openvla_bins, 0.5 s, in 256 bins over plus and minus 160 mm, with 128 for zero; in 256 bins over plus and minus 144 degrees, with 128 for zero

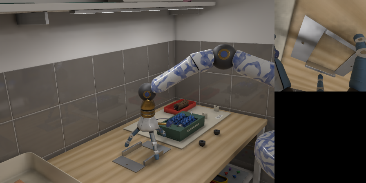R 49 242 1166, 3 96 28, -67 23 -71, 142, tips 0 -112 126, 84 49 139, -84 48 139. Base. Camera 586, -4 -96 -28

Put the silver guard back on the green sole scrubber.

128 131 129 128 128 128 255 128 128 128 117 121 134 140 121 134 128 128 128
